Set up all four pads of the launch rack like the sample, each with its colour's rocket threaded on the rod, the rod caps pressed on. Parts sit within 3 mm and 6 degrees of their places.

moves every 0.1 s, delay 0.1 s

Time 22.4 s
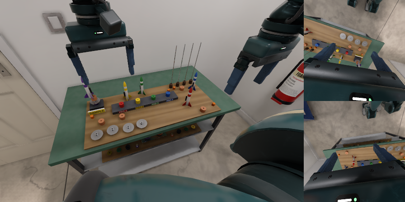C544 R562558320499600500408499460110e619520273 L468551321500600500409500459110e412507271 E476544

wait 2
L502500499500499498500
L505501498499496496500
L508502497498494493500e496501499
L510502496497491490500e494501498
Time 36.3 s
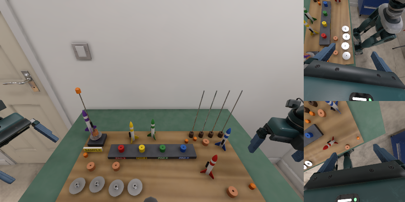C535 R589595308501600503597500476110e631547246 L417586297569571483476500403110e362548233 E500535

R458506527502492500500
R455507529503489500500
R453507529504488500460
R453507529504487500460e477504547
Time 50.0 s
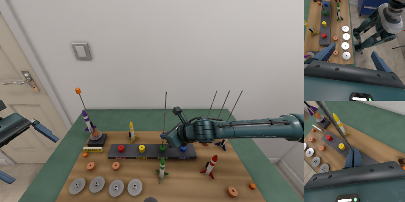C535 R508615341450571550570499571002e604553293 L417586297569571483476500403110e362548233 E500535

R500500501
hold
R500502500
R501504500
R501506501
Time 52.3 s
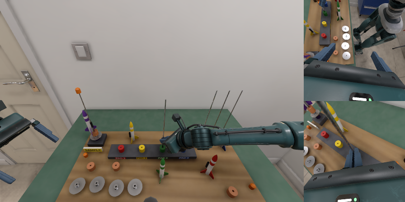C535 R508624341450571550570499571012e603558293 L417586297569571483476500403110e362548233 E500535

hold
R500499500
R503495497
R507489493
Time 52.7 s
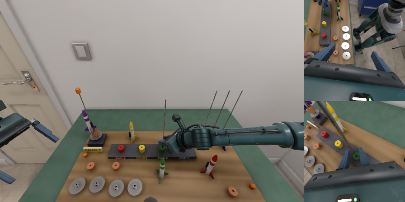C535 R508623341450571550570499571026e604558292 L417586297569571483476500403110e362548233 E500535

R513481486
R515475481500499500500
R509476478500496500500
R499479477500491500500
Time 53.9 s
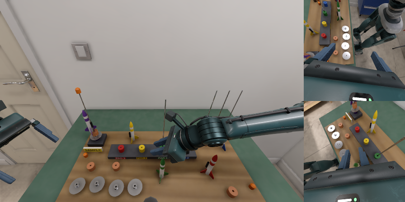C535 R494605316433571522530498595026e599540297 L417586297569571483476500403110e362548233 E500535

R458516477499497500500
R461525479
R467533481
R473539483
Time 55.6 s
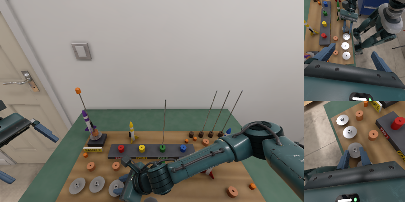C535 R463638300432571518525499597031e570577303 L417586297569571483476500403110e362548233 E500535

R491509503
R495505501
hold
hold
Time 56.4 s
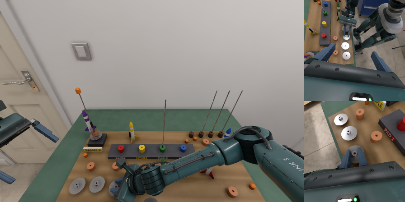C535 R460641301432571518525499597016e568579303 L417586297569571483476500403110e362548233 E500535

hold
hold
R500493500
R501485501
R507474503500503500500
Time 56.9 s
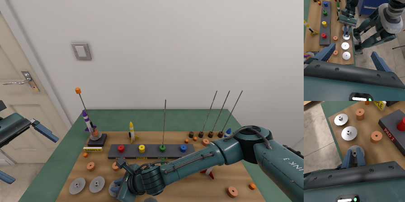C535 R460639301432571518525499597015e568577304 L417586297569571483476500403110e362548233 E500535

R516466504500506500500
R524461508500510500500
R529458511500512500500
R531456513500512500500e529477497
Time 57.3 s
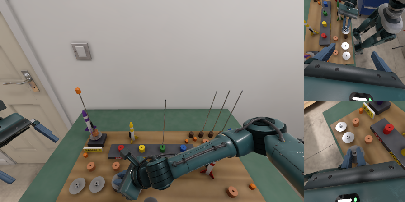C535 R468624303434571526536499593015e577568305 L417586297569571483476500403110e362548233 E500535

R531456515500511500500
R529456516500510500500
R528455517500510500500
R527455517500510500500
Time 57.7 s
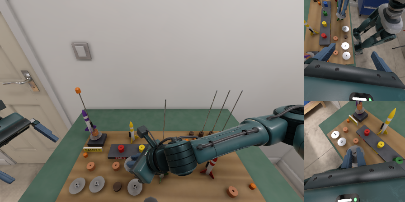C535 R481604310439571536551500586015e589555302 L417586297569571483476500403110e362548233 E500535

R528455517500510500500
R528455516500509500500
R529455514500509499500
R530456511500508499500
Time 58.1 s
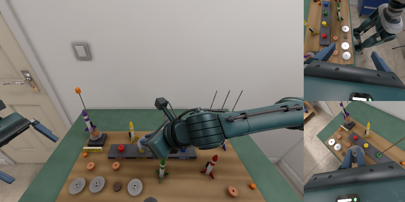C535 R493584317445570544563500578015e600541296 L417586297569571483476500403110e362548233 E500535

R531456508500507500500
R532459505500505500500
R530465502500503500500
R523475500
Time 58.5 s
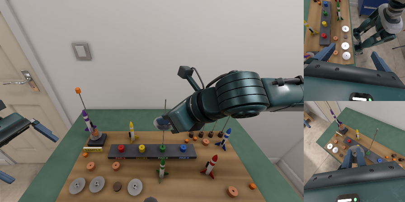C535 R507565320449571549570500572015e611533284 L417586297569571483476500403110e362548233 E500535

R515485499500501500500
R507493500
hold
R500500500
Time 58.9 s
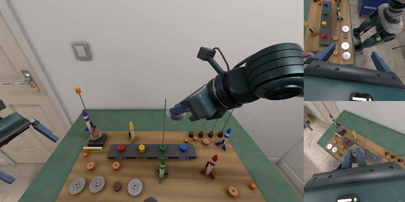C535 R512560319449570550570500571015e614532281 L417586297569571483476500403110e362548233 E500535

hold
R500500501
R498500506
R497501512
R495502520
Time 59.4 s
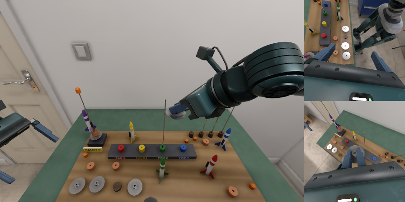C535 R512560322449570550570500571015e613533282 L417586297569571483476500403110e362548233 E500535

R494502528
R493502532
R493501531
R494501526
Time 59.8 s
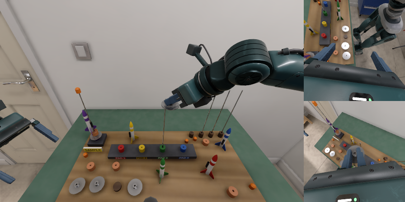C535 R509561335450571550570500571015e608534287 L417586297569571483476500403110e362548233 E500535

R496500520
R497500513
R498500508
R499500504
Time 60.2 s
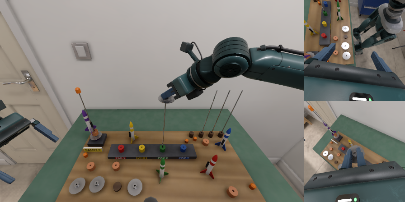C535 R507561341450571550570500571015e606535290 L417586297569571483476500403110e362548233 E500535

R500500502
R500503501
R500505500
R500506500
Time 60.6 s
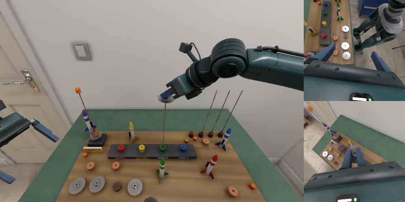C535 R507562342450570550570500571015e605535290 L417586297569571483476500403110e362548233 E500535

R500505500e501499499
R500503500
hold
hold
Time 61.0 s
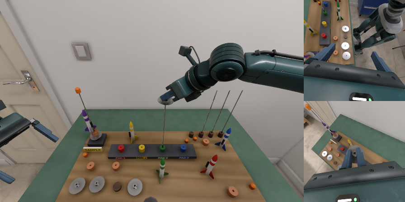C535 R507564342450570550570500571015e606535290 L417586297569571483476500403110e362548233 E500535

R500506499
R500514499
R501527499
R501539499
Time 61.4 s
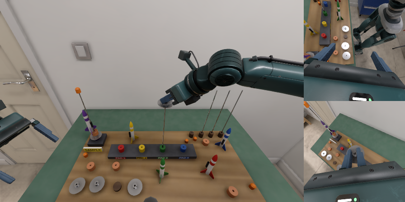C535 R507570342450571550571500571015e606538290 L417586297569571483476500403110e362548233 E500535

R501547498
R502550497
R501551498
R501551499
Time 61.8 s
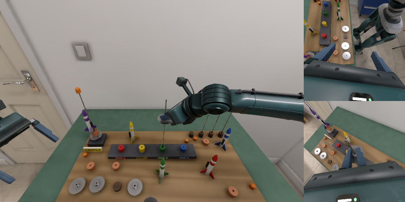C535 R508592341450571550570500571015e607549290 L417586297569571483476500403110e362548233 E500535

R500551500
R500552499
R500551500
R500550500
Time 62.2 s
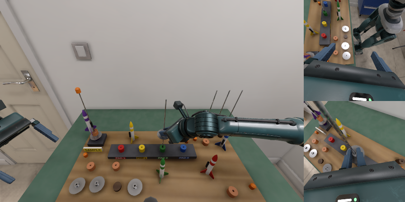C535 R508614341450571550570499571015e606561290 L417586297569571483476500403110e362548233 E500535

R500544500
R500536499
R500525499
R501514500
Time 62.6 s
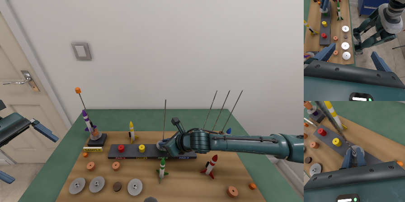C535 R508631341450571550570499571015e603570289 L417586297569571483476500403110e362548233 E500535

R501506500
hold
hold
R500501500500500500516
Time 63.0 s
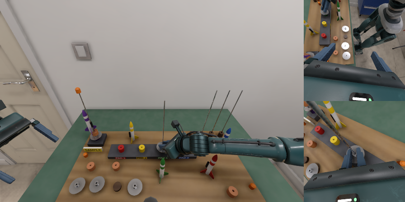C535 R508632341450571550570499571015e603571289 L417586297569571483476500403110e362548233 E500535

hold
hold
hold
R502498499
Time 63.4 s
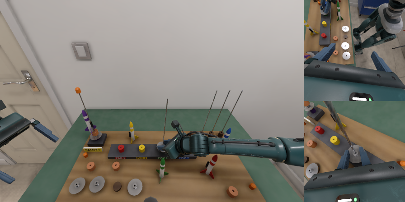C535 R508632341450571550570499571031e603571289 L417586297569571483476500403110e362548233 E500535

R505494496
R509487492
R513481487500502500500
R519479490500506500500
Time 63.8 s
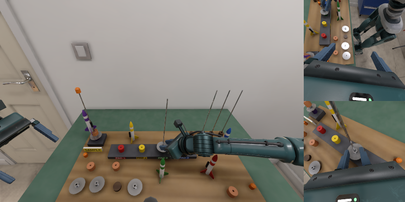C535 R512627337451571551571499570031e608568286 L417586297569571483476500403110e362548233 E500535

R525481499500511500500
R532483510500514500500
R540484516500514500500
R546485519500513500500
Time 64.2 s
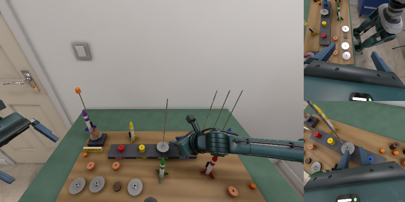C535 R526619340461570559583499556031e615563279 L417586297569571483476500403110e362548233 E500535

R547487519500511500500
R548490519500510500516
R549493518500510500500
R549498515500510500500
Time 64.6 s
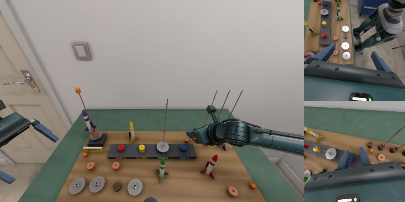C535 R547614348470570565591500542031e622558269 L417586297569571483476500403110e362548233 E500535

R550505512500510499500
R545515507500509499500
R536525500500507500500
R525532493500505500500
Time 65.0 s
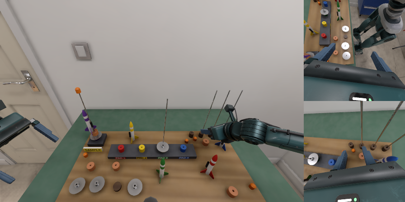C535 R566620351479570568595499530047e626557261 L417586297569571483476500403110e362548233 E500535

R514536488500504500500
R505532487
R501522491
R499512495
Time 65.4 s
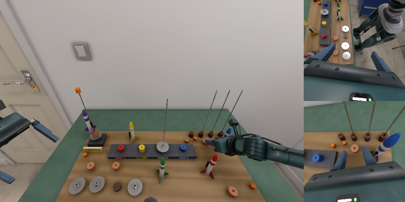C535 R570634346482570569596499527047e626561259 L417586297569571483476500403110e362548233 E500535

hold
R499501499
hold
R500500500
R500502503
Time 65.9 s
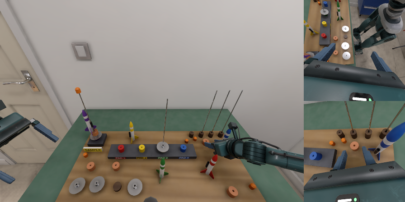C535 R570635346482571568596499527047e626562259 L417586297569571483476500403110e362548233 E500535

R499506507
R497511511
R496516514
R496516515
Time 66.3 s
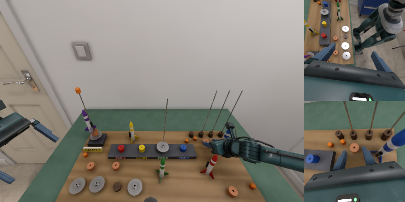C535 R569639350481571568596499527047e623565263 L417586297569571483476500403110e362548233 E500535

R497513512e492506514
R498508508
hold
hold
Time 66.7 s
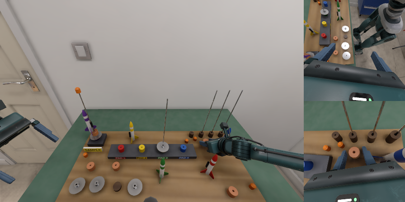C535 R568643354481571568596499527047e621567267 L417586297569571483476500403110e362548233 E500535

R500500500500500500483
hold
hold
hold
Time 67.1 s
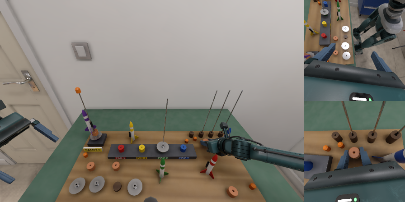C535 R568643354481571568596499527031e621567267 L417586297569571483476500403110e362548233 E500535

R500500500500500500497
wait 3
R500493500
R500484500
R500470500
R499458499
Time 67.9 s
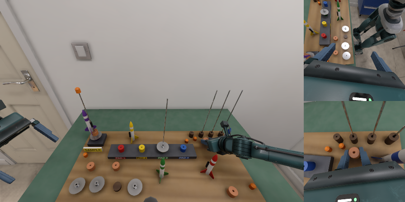C535 R568638354482571568596499527031e622563266 L417586297569571483476500403110e362548233 E500535

R498449498500498500500
R496447496500497500500
R492447493500494500500
R486449489500490500500
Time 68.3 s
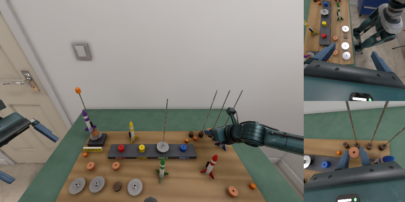C535 R566613352478570568595499531031e626554261 L417586297569571483476500403110e362548233 E500535

R477456484500486500500
R469463480500483500500
R463467478500483500500
R460468477500484500500
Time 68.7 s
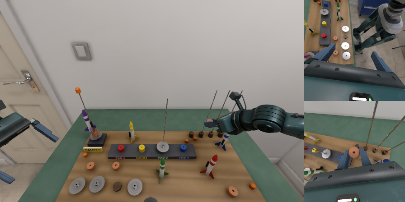C535 R555597345465570562587499549031e627549259 L417586297569571483476500403110e362548233 E500535

R460467478499487500500
R461466479499489500500
R462465479500491501500e492487517
R463465478500493501500e492484518
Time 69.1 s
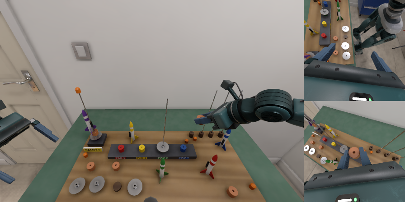C535 R538583336454571554576500565031e625545265 L417586297569571483476500403110e362547233 E500535

R463465477500495500500
R464466477500496500500
R466468478
R469472479500498500500
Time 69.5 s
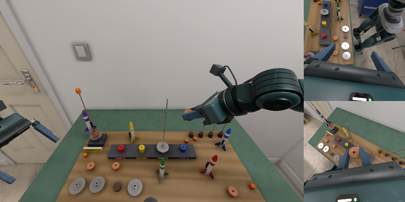C535 R522568325450571551571500570031e619538275 L417586297569571483476500403110e362548233 E500535

R477480484
R485488489
R493495495
R498498499
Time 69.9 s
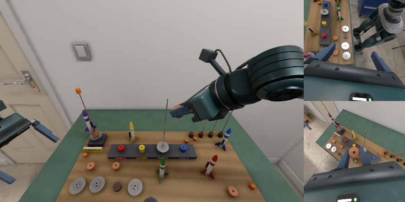C535 R513560319450571550570500571031e614533281 L417586297569571483476500403110e362548233 E500535

hold
hold
R499501506
R498501513
R497501522
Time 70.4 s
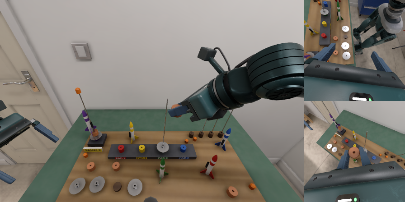C535 R512560321450571550570500571031e613534282 L417586297569571483476500403110e362548233 E500535

R495501529e491500510
R494502533e491500511
R495502532e490501511
R496501528
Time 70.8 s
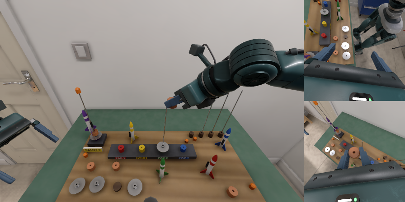C535 R510560335450571550570500571031e609534286 L417586297569571483476500403110e362548233 E500535

R497501522
R498500514
R499500508
R500500504
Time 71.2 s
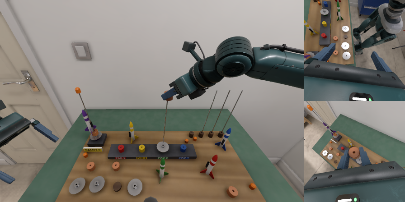C535 R509561342450571550570500571031e607534289 L417586297569571483476500403110e362548233 E500535

R500501502
R499503501
R499505500
R500505500
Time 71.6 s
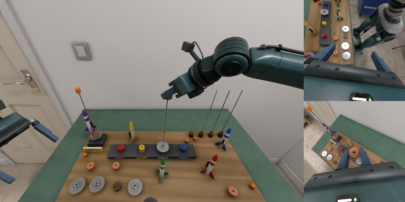C535 R509562343450571550570500571031e606535289 L417586297569571483476500403110e362548233 E500535

R501505500
hold
R500501500
hold
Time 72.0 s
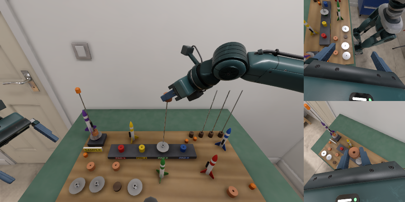C535 R509563343450571550570500571031e607535289 L417586297569571483476500403110e362548233 E500535

hold
R500506500
R499513499
R499525498
R499536497
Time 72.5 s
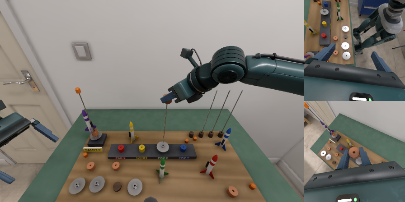C535 R509567343450570550570500571031e607538290 L417586297569571483476500403110e362548233 E500535

R498545497
R498548497
R498549497e500520502
R499549498
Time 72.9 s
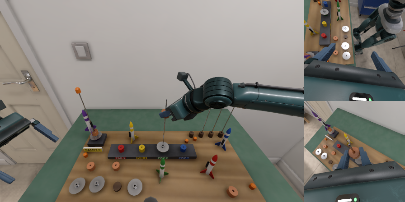C535 R508587341450571550570500571031e607547290 L417586297569571483476500403110e362548233 E500535

R500549499
R500550499
R500550499
R500549500
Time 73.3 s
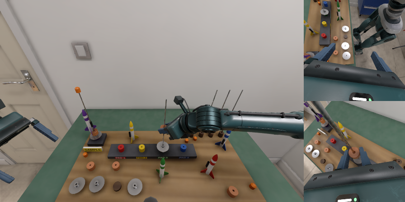C535 R508609341450571550570499571031e606558290 L417585297569571483476500403110e362548233 E500535

R500542500
R501534500
R500523500
R500513500
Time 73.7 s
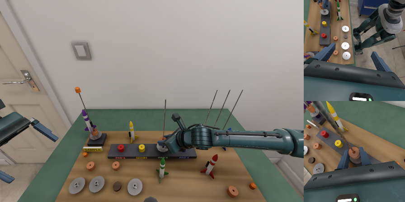C535 R508626341450571550570499571031e604567290 L417586297569571483476500403110e362548233 E500535

R500505500
hold
hold
R501501500500500500516
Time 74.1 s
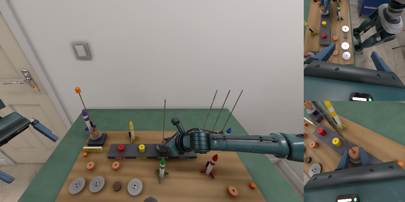C535 R508628341450571550570499571031e604568290 L417586297569571483476500403110e362548233 E500535

hold
R500500500
hold
R501497498
